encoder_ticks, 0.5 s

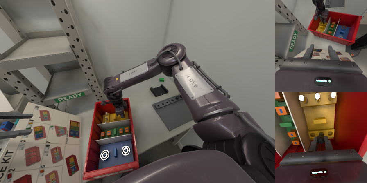R joints 103 13 -124 88 -63 13 -92, 491 -78 67, -2 -7 -100, 97 -24 0, 23. L joints 98 88 -71 119 -76 35 -136, 423 260 335, 22 -60 -77, -97 -7 -23, 50. Torso joints 788. Base. Head -24 45. Camera 130 -31 645, 64 -29 -71, -41 -91 0
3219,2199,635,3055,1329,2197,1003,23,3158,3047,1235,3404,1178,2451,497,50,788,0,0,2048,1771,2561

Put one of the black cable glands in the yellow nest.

3196,2193,623,3035,1345,2185,994,0,3158,3046,1235,3404,1178,2450,497,50,788,0,0,2048,1773,2561
